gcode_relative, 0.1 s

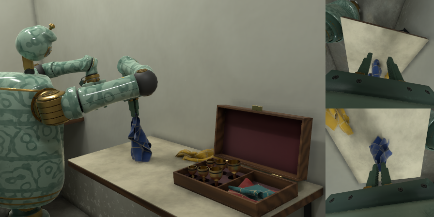R 499 -66 214, 9 8 -99, -100 -2 -9, 9. L 470 194 219, 5 -24 -97, 100 3 4, 39. Base. Camera -373 -1504 586, 57 80 -21, 80 -59 -8

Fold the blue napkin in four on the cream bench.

T1 G91 G1 X0.0 Y6.2 Z-5.8 A0.0 B0.0 C0.0 S4.8
T2 G91 G1 X-0.3 Y2.3 Z-0.8
